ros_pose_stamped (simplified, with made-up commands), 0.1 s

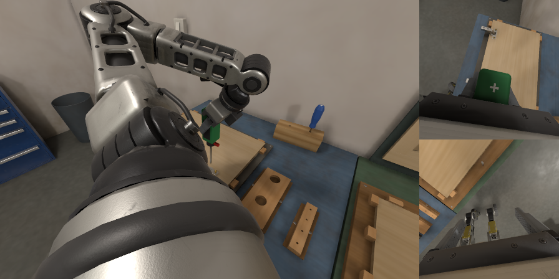R 369 -162 1050, 0 0 -100, 0 -100 0, 110. L 191 479 1022, -31 47 -82, 84 55 0, 42. Base. Head 72 39. Camera 66 82 1305, 24 74 -63, 95 -31 0
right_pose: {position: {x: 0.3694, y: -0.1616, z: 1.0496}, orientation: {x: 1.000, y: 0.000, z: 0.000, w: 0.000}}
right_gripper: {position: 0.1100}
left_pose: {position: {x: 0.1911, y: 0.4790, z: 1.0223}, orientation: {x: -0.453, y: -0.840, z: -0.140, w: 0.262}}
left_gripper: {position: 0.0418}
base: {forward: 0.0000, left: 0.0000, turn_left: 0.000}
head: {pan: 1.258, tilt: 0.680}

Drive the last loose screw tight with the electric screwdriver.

right_pose: {position: {x: 0.3694, y: -0.1617, z: 1.0492}, orientation: {x: 1.000, y: 0.000, z: 0.000, w: 0.000}}
left_pose: {position: {x: 0.2031, y: 0.4614, z: 1.0143}, orientation: {x: -0.461, y: -0.836, z: -0.142, w: 0.261}}
left_gripper: {position: 0.0319}
head: {pan: 1.256, tilt: 0.680}
